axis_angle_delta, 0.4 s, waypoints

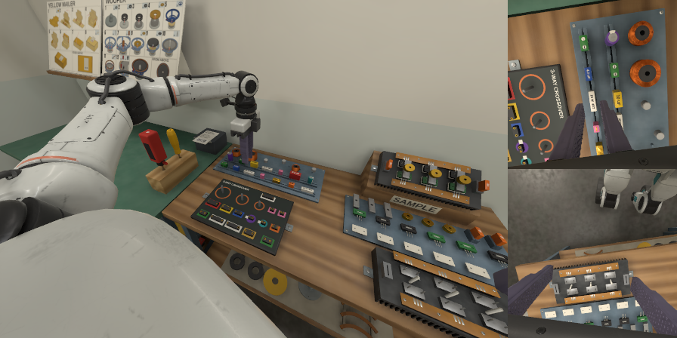R 392 -202 235, 0 0 -100, 0 100 0, 128. L 514 421 90, 0 0 -100, 96 29 0, 26. Base. Head 41 40. Camera 134 56 472, 58 50 -64, 66 -75 0

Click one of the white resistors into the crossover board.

right position: 0.0 0.0 0.0
left position: 0.1 -0.6 -6.6; rotation: 0.36 -0.40 -0.84 0.7
base: 0.0 0.0 0.0
